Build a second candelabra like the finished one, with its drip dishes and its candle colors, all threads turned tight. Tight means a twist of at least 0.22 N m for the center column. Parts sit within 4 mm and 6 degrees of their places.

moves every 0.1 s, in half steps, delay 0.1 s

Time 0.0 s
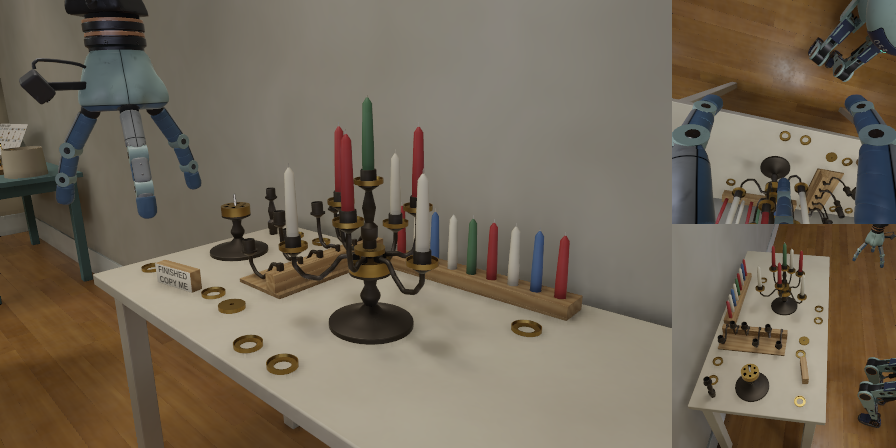C516 R446528390500600501454499589142t500418647i571541647m429541647e363445406

hold
R500494500
R500486500
R501470507500498500500
R502452519500496500500
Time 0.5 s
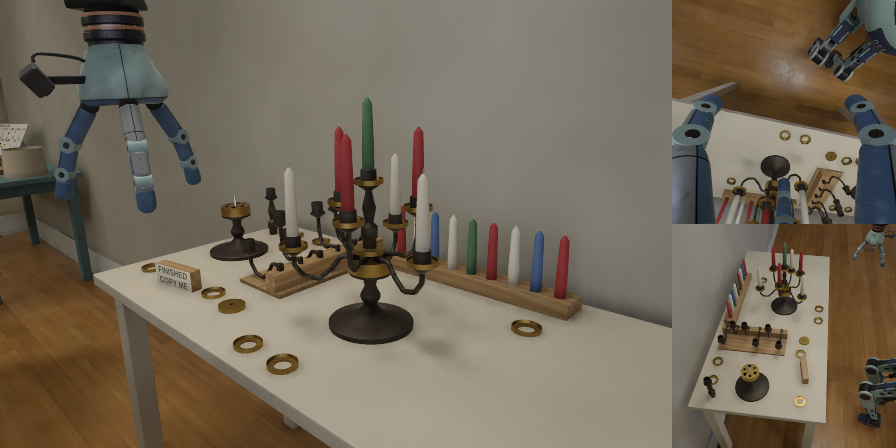C516 R446524391500600501453499589142t500418647i571541647m429541647e362445406

R502448529500492500500
R503452536498490501500
R503468536498492501500
R502490532500494500500
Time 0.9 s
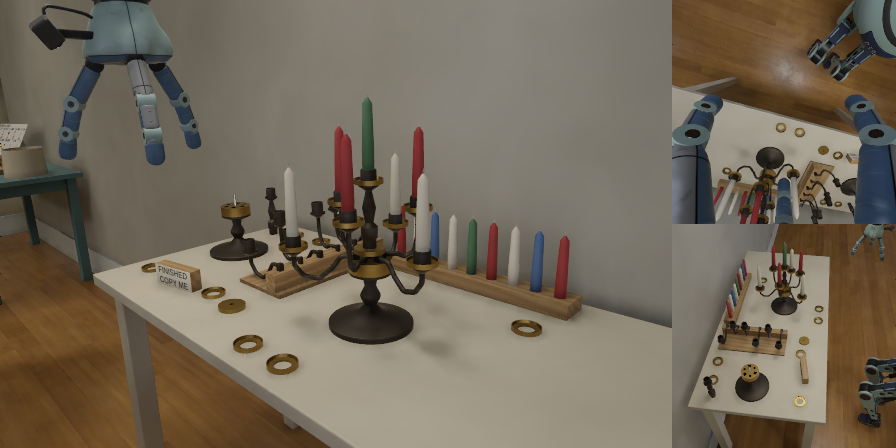C516 R446514398500600500448500586142t500418647i571541647m429541647e360445406

R502508522500494500500
R500520510
R500518503
hold
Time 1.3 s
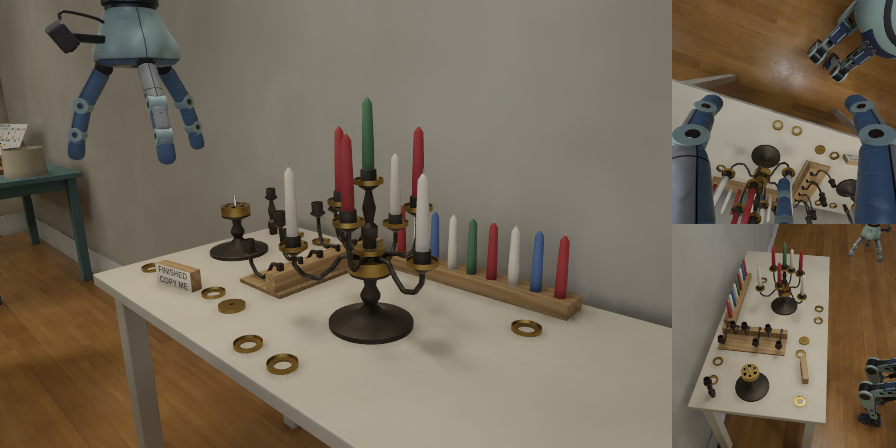C516 R446517401500600499446500584142t500418647i571541647m429541647e361445407

hold
hold
B503501503
B510504509
B519508519
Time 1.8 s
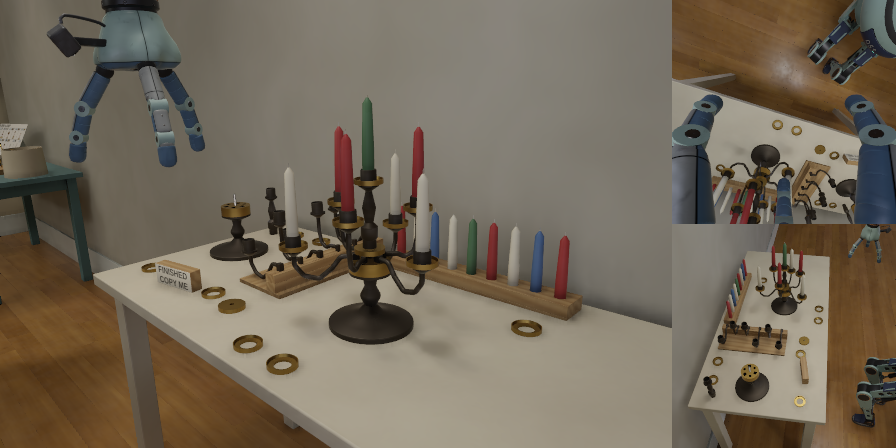C516 R447517403500600500445500584142t500418647i571541647m429541647e362445408

B529513528
B538517536
B546521543
B552524550
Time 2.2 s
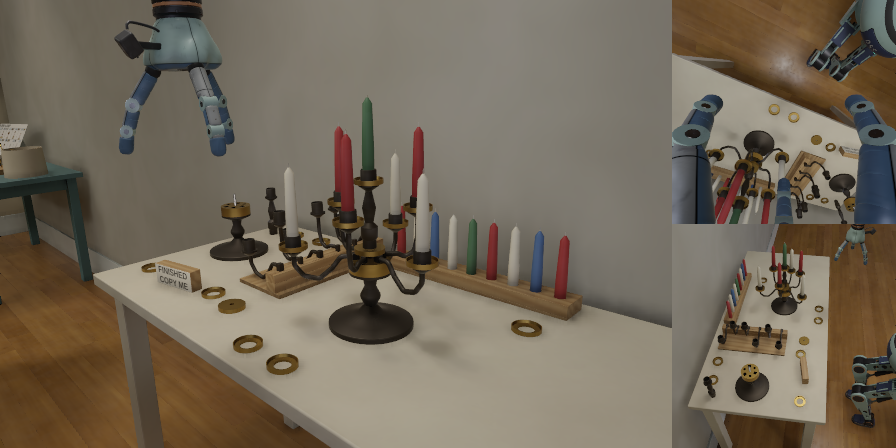C516 R457517427500600500437500577142t500418647i571541647m429541647e371445423

B556527555
B558528558
B560528559
B561529560
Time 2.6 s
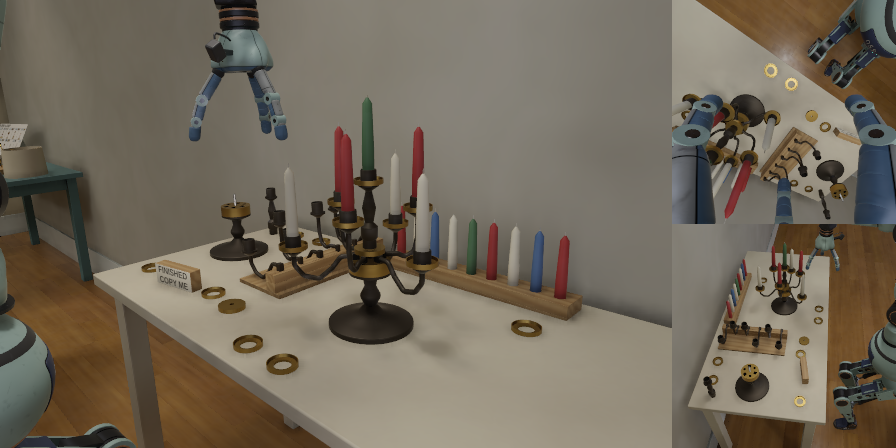C516 R467517469500600500424500565142t500418647i571541647m429541647e384445450

R501502502 B559528558
B556526555
B550523549
B544520543
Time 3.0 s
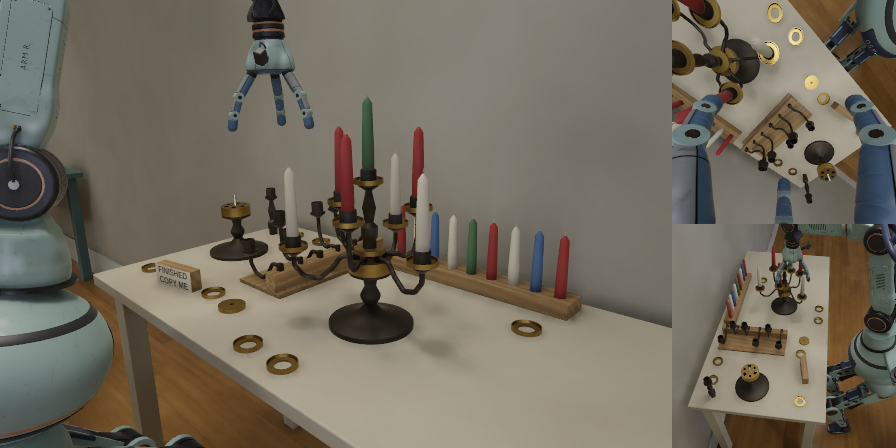C516 R471518506500600499415500553142t500418647i571541647m429541647e390445472

B537517536
B529513528
B519508518
B510504509
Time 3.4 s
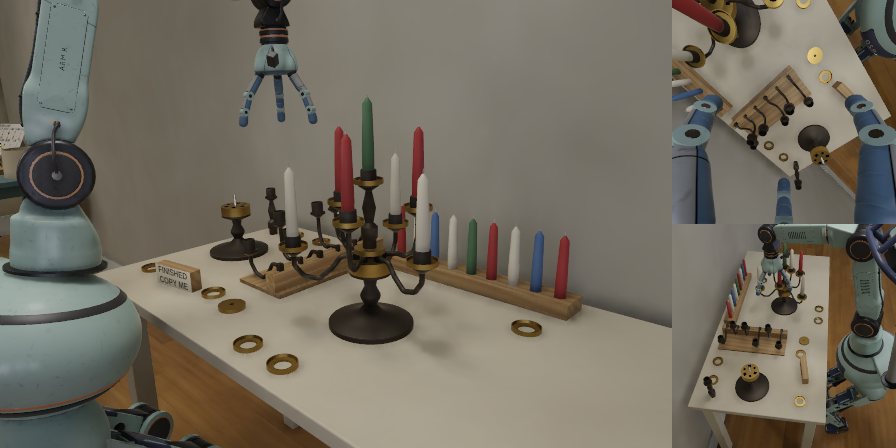C516 R470518533500600499410501544142t500418647i571541647m429541647e393445493

hold
hold
hold
hold
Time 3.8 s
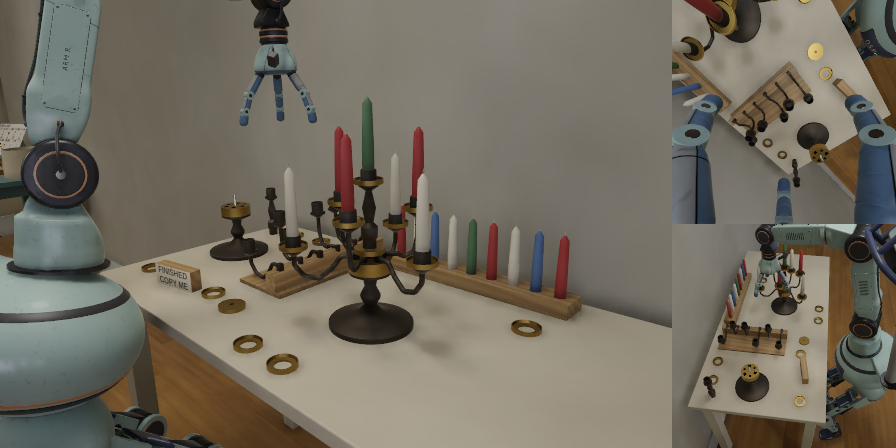C516 R469517533500600500410500544142t500418647i571541647m429541647e393445494

hold
hold
R500498500t500501500i499500500m501500500
R500492500t500512500i490494500m510494500
R500488500
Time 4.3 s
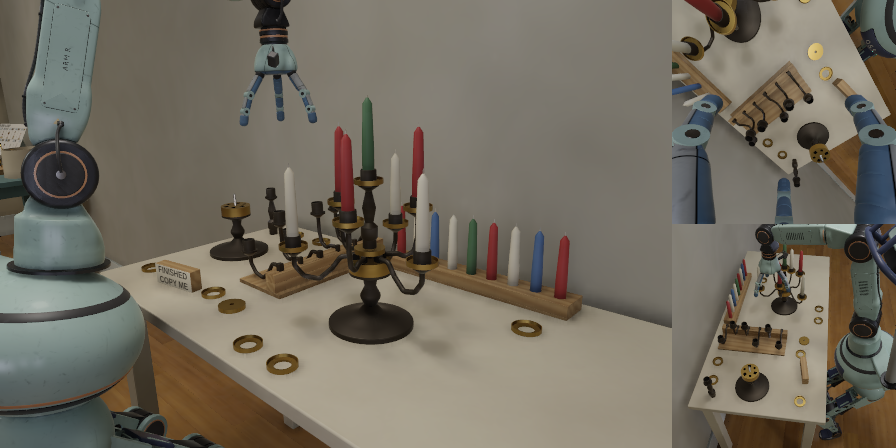C516 R469517534500600500410500544142t500419647i570541647m430541647e393445494

R500490503500504500500t500511499i491495499m509495499
R498498507500508500500t500507499i491495499m509495499
R494522512500514500500t500506500i490495500m510495500
R491550517500518500500t500505500i490494500m510494500
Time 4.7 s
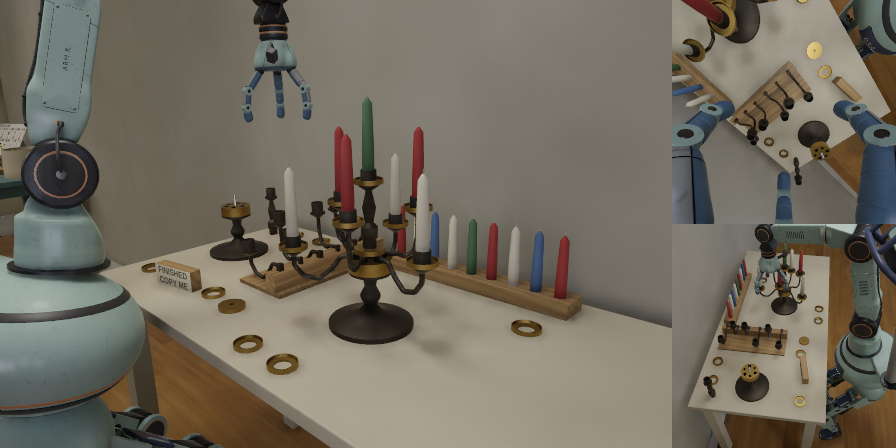C516 R469516535500600500412500548116t500433646i557533646m443533646e393445494

R489580522500524500500t500506500i489494500m511494500
R489602524502530499500t500507500i490494500m510494500
R487612526502530499500t500508500i490494500m510494500
R486610524502528499500t500508500i490494500m510494500
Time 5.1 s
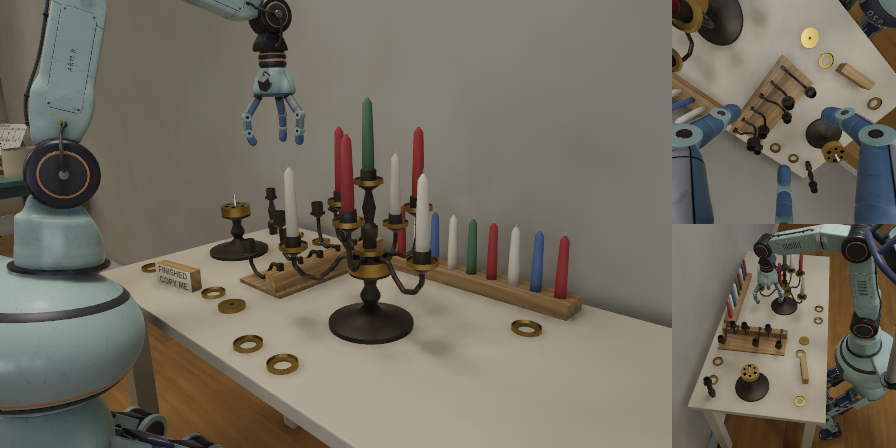C516 R467535540500600500423500564092t500441646i545526647m456526647e397446497

R488604520502526499500t500508500i490494500m510494500
R490596516501520502500t500509500i490494500m510494500
R493576511501512502500t500510500i490494500m510494500
R498558507502508499500t500512500i496497500m504497500
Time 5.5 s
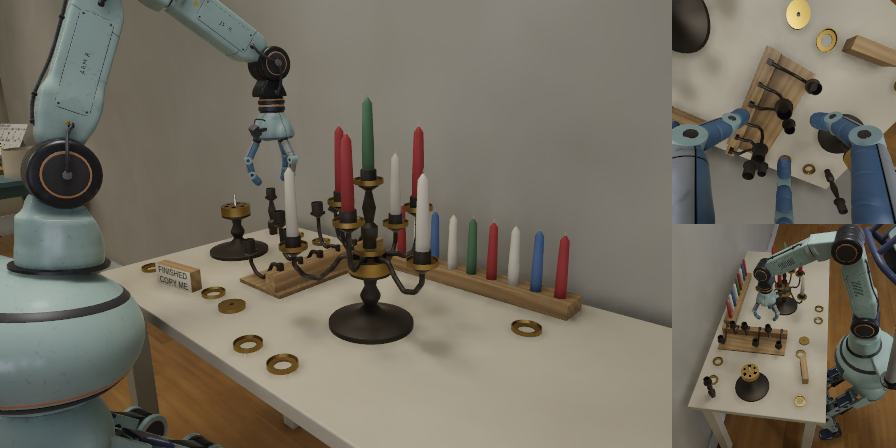C516 R464557544499600500435500576068t500451647i533519647m467519647e404450503

R500536503t500512500i496497500m504497500
R497522500t500512500i497499500m503499500
Rt500503499i493496498m507496498
R500502500t500512496i480489492m520489492
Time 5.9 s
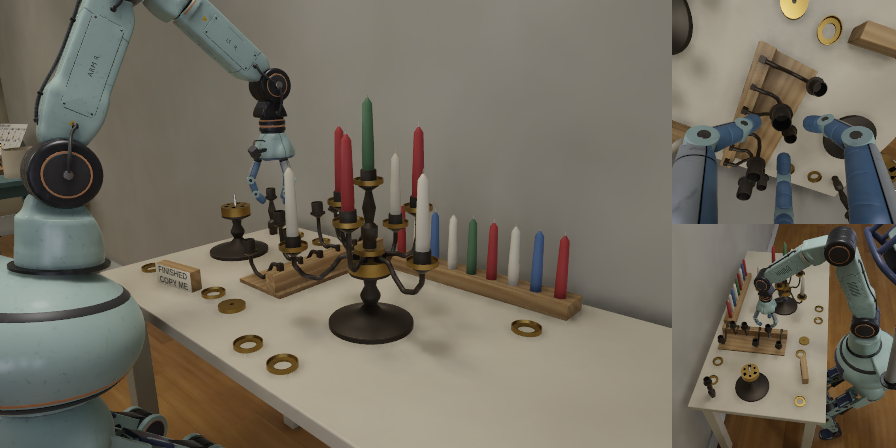C516 R464564544500600500437500578050t500466647i528516647m472516647e406451504

Rt500504499i495497499m505497499
Rt500514497i487493495m513493495
Rt500497502i511506504m489506504
R500504500499500498500t500496502
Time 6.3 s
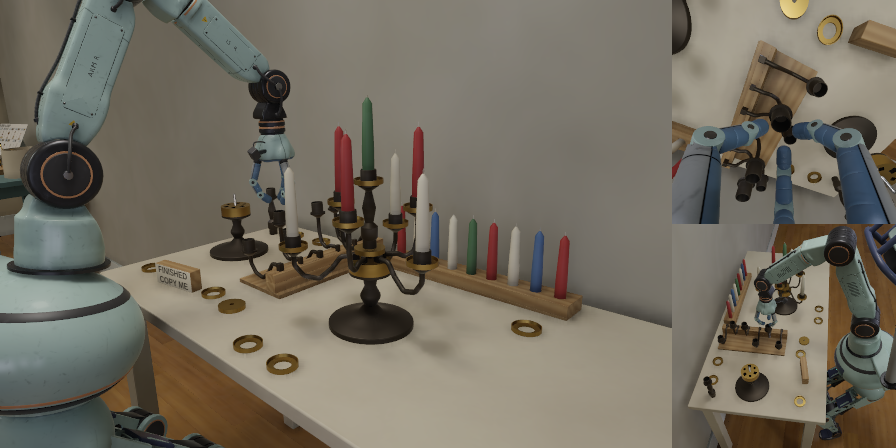C516 R464564544500600500437500578024t500476644i515509643m485509643e406451504

R502512499496500498500
R504520499495500497500
R504528499493500495500
R502532499496500495500
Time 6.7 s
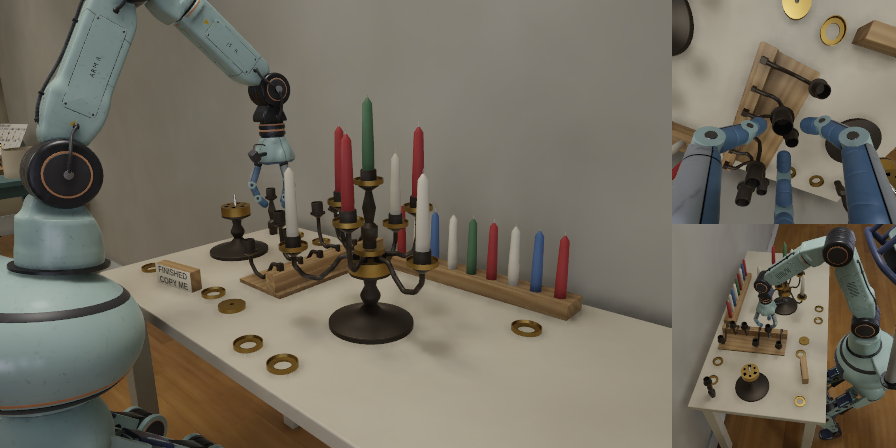C516 R465567544502600497437504578045t500469646i526515646m474515646e408452507

R502530499498502497500
R500524497
R500514500
R500506500
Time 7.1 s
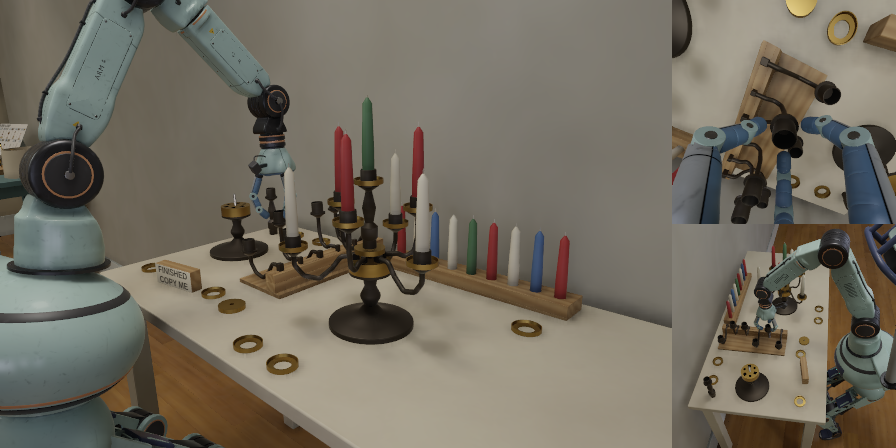C516 R465573544504600495438506578046t500469646i527515646m473515646e410454508

hold
hold
Rt500505500i496498500m504498500
hold
hold
